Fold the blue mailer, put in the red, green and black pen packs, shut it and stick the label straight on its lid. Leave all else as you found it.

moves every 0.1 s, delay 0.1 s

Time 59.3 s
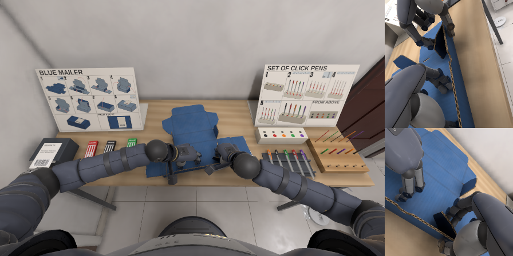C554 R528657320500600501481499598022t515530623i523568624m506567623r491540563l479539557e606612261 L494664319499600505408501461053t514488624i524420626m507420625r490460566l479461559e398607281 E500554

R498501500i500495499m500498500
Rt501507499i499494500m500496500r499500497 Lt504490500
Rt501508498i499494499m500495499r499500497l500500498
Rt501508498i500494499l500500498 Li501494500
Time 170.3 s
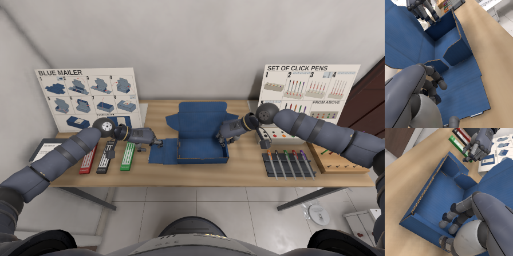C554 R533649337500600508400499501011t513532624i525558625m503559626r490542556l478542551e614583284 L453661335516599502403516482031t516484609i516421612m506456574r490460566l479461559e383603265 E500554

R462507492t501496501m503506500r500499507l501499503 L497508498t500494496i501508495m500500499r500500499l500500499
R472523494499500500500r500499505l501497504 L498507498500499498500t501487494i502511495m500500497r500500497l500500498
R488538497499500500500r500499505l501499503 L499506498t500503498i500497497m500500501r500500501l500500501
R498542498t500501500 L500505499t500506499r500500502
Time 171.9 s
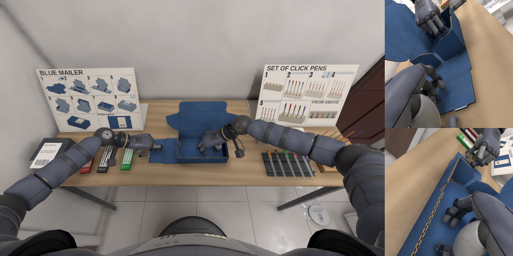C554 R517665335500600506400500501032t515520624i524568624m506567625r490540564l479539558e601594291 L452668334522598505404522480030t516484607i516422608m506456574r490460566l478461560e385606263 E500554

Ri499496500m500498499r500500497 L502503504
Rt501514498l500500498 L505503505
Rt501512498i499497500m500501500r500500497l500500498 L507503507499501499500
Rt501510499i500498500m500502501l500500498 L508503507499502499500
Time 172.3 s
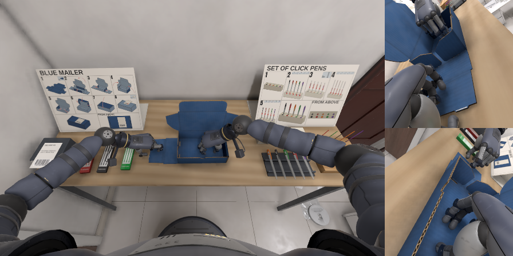C554 R517665335500600505400500501030t515521624i524567624m506564623r491540561l479539555e601594291 L453668335521598505404522480030t516484607i516422608m506456574r490460566l478461560e385606264 E500554

R502520499t501509499i500499500r499500497l500501498 L509503506t499501500
R499520499m500502500r499501498 L509504505
R498520499t501508499l500501499 L507503503500500498500
Rm500501500r500502500l500501500 L506503503501500494500t499499500
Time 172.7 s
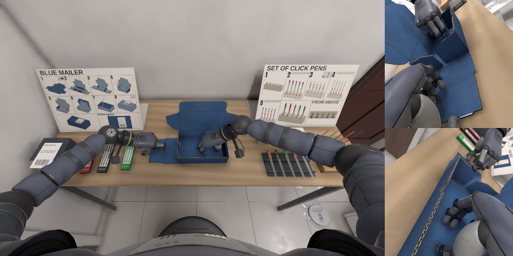C554 R517665336500600506400500501031t515520624i524566624m506566624r490540558l479540552e601594291 L456668336522598504404522482031t516485607i516422608m506456574r490460566l478461560e387607266 E500554

Rt501514499i500500501m500499500r500502499 L505502503501500491500
Rt502519497i499499500m500497499l500501499 L504502503501500489500t499497499
Rt502520497i499499500 L505500503501501491500
Rr500501499 L507495503500501495500t499496499
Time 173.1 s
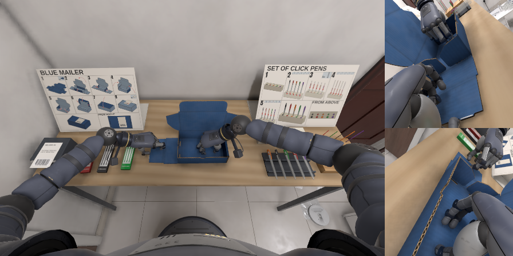C554 R516665336501600506400501501032t514517624i523564624m506565624r490542557l478541552e601594292 L456667337531595507407532482033t516487608i516422608m506456574r490460566l478461560e388609264 E500554

Rt502519497 L510489503499500499500
L513484504499500504500t499495498
Rt501518498i500500501 L520481504498500508500t499494498
Rt501517498m500501501 L527481504497500509500t499493497
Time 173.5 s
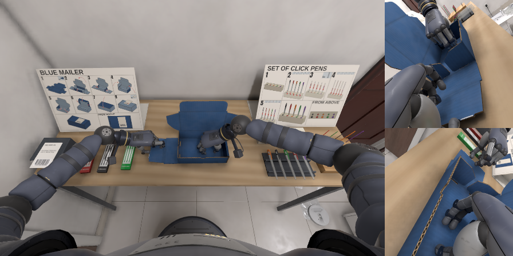C554 R517665335502600506400502501031t515518624i523564623m506564623r490543556l478542551e601594292 L457663336531595506407531482033t516487608i516422608m506456574r490460566l478461560e387608264 E500554

R503519499 L517490503497500508500
R506519499t501516498i500501501 L493506502498500505500t499492498e495493502
R507520499t501514498i500502501m500501500 L476521503t499495498e494497494
R506520499t501510499i500501501m500502501 L476529503500500499500t500499500e499504492
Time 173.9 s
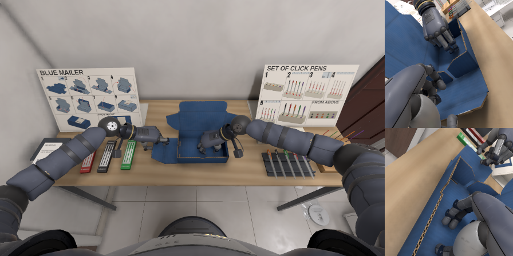C554 R516665335501600506400501501030t515520624i523565624m506564624r490543556l478542551e601594291 L459658336519598504404519481027t515481606i516422608m506456574r490460566l478461560e384603268 E500554

Rt500507500i500501501m500503501r500499501l501500501 L485527502500500497500t501503501e504508494
R504520499t500506500r500499502l501499502 L495520502500500497500t501505502
Rr500499503 L500511503
Rt500505500m500501500l500499502 L501506502
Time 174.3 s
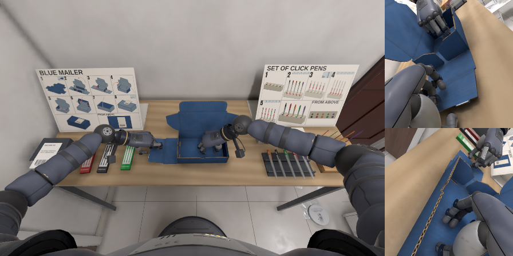C554 R517665335500600505400500501031t515521624i523567625m506567625r490542557l479541552e602594291 L452668336522597504404522481028t516482606i516422608m506456574r490460566l478461560e386606265 E500554

Rr500499502l500499502
Rr500499502
Rl500500502
L503503503t500502500
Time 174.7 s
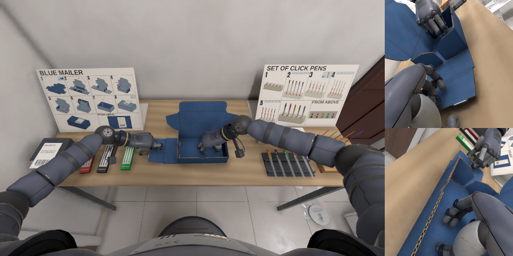C554 R517665335500600506400500501031t515521624i523567625m506568625r490541560l479540555e601594291 L452668336522597505404522481029t516483607i516422608m506456574r490460566l478461560e386606265 E500554

Rt500506500 L509503505499500501500
Rl501500500 L513502505
L514501504
L511495503499500501500
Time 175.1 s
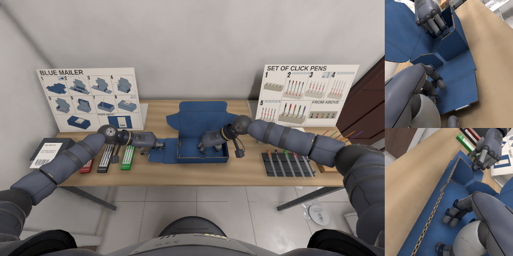C554 R517665335500600506400500501031t515521624i523566625m506568625r490541561l478540556e602594291 L455668337521598504404521481031t516484607i516422608m506456574r490460566l478461560e387607267 E500554

L508487503
L507482504500500503500
Rt500505499 L509481503499500505500
Ri500502500 L513481503498500507500t500499500
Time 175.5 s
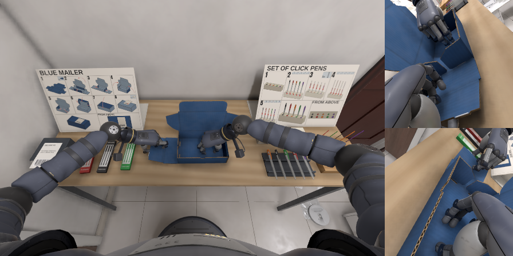C554 R517665335500600505400500501031t515521624i523566625m506568625r490541561l479540556e602594291 L459663337519598504404519481031t516485607i516422608m506456574r490460566l478461560e386605268 E500554

L517480504498500509500
Rt500507500i500501501m500499500 L523480504497500510500
Rt501511499i500498500m500498499r500500499l500500499 L529480504497500512500
Rt501516498i500496500m500495499r500501498l500500498 L534483504497500513500t500499499
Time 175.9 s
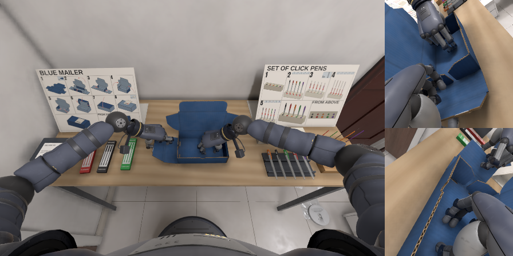C554 R517665335500600505400500501032t515521624i523567624m506568625r490541561l479540556e602594291 L465654337506600501402506481031t516484607i516422608m506456574r490460566l478461560e388602275 E500554

Rm500496498r500500497 L539486504497500513500
Rt501515498m500498499r500501497l500501498 L540492504497500511500
Rt500512498i499497500m500501500l500501498 L538498504498500509500
Rt500510499i499498500m500503501r499501498l500501498 L518498502498500506500
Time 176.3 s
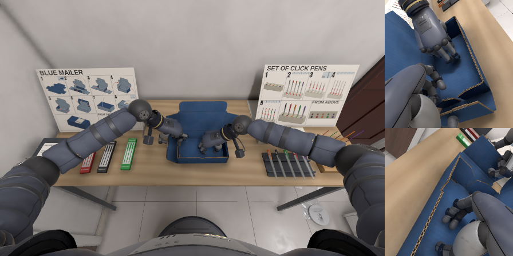C554 R517665335500600506400500501029t516522624i524567624m506563623r490541558l479540553e601594291 L479647337488599498403488481030t516484607i516422608m506456574r490460566l478461560e399602288 E500554

Rt500508499i500499500m500503501 L487493499499501502500
Rt500506499m500503501r499500500 L462492497502501496500
Rt500505500i500500501r500500502l501500501 L453494495505503491500
Rt500506500l501499502 L452496495507504489500
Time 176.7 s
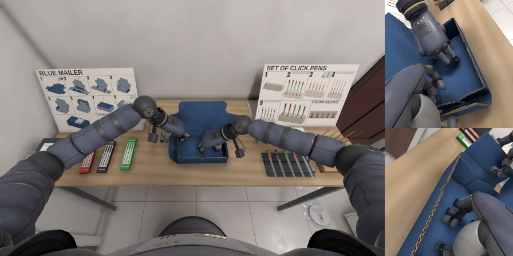C554 R517665335500600505400500501030t516522624i524568624m506567624r490542557l478541552e601594291 L477644336485599498403485482029t516483607i516422608m506456574r490460566l478461560e397600288 E500554

Rt500509499i499499500m500499500 L453497496507505488500
Rt500510499r500500499l500500499 L454498496507505487500t500501500
L454498496507504487500
L463499498506503490500
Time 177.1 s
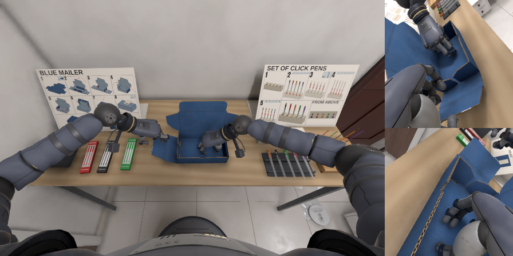C554 R517665335500600505400500501030t515522624i523567624m506567624r490542559l479541553e601594291 L457642333503599510401504488029t516483607i516422608m506456574r490460566l478461560e379595271 E500554

L482501502
L497502504500501499500
Rt501510499r500501499l500501499 Le499497502
hold
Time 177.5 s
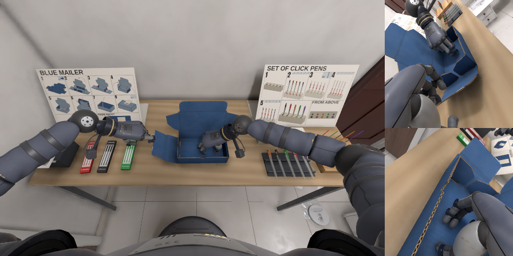C554 R517665335500600506400500501030t515521624i523567624m506566624r490542557l478541552e602594291 L448641332513598516401514491030t516484607i516422608m506456574r490460566l478461560e373591263 E500554

Rm500499500r500501499
hold
hold
hold
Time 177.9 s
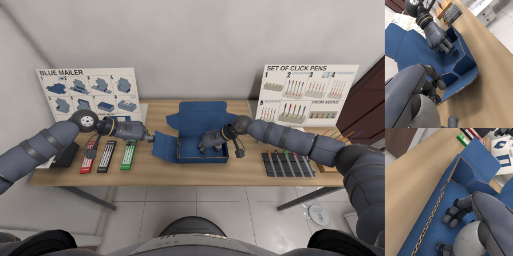C554 R517665335500600505400500501030t515522624i523568624m506565624r490543556l478542551e601594291 L448641332512598515401514491030t516484607i516422608m506456574r490460566l478461560e373590263 E500554

L500503505
Rt500508499m500501500 L500504506
Rl501500501
hold
Rr500500501 L501502503
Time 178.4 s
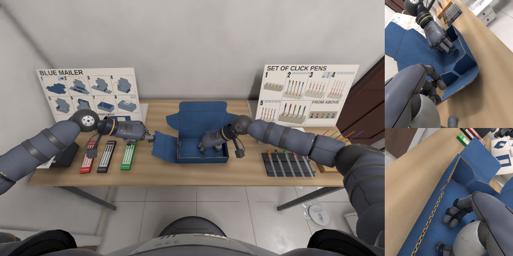C554 R517665335500600505400500501030t515522624i523567624m506566624r490543556l478542551e601594291 L448642333512598515401514491030t516484607i516422608m506456574r490460566l478461560e373590263 E500554

Rt501510499m500499500
Rr500500499
Rl500500499 Lt501502504i500497505m500500504
Lt503509512i502488514m499495522
Lt499518516i503479516m498472544
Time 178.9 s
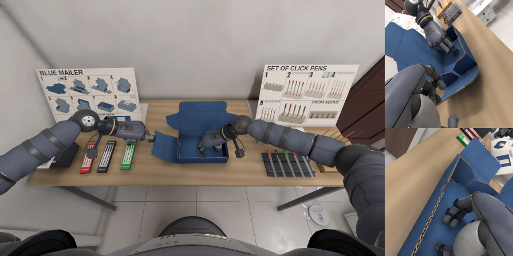C554 R517665335500600505400500501030t515522624i523568624m506565624r490543556l479542552e601594291 L448642333512598515401514491031t516484607i516421609m506456575r490460566l478461560e373590263 E500554

Lt496523512i505478510m498449544
Lt498519505i506485503m498446528
Li505494500m503465507
Lt501504499m502482500
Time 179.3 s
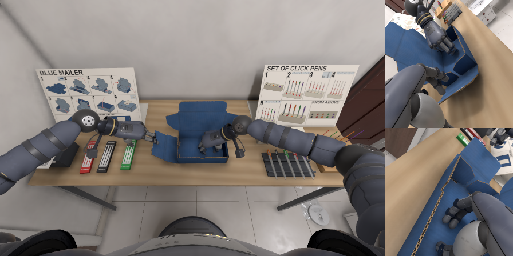C554 R517665335500600505400500501030t515522624i523568624m506565624r490543556l478542551e601594291 L448642333512598515401514491090t514508624i521395624m504411625r490460566l478461560e373590263 E500554

hold
Lm501496500
hold
hold
